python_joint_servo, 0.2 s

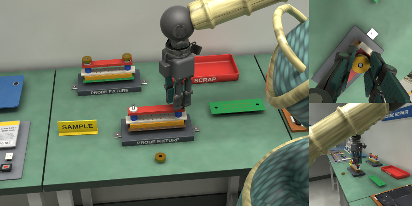R joints 131 41 53 116 -65 -72 -23, 647 -152 115, 0 -1 -100, -99 11 0, 25. Torso joints 479. Camera -243 524 963, 66 -44 -61, -57 -82 -3
arm.servo_j([2.286, 0.708, 0.933, 2.020, -1.134, -1.262, -0.396])
arm.gripper.move(0.025)
torso.move(0.479)

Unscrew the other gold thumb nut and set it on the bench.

arm.servo_j([2.237, 0.735, 0.997, 2.021, -1.167, -1.296, -0.839])
arm.gripper.move(0.020)
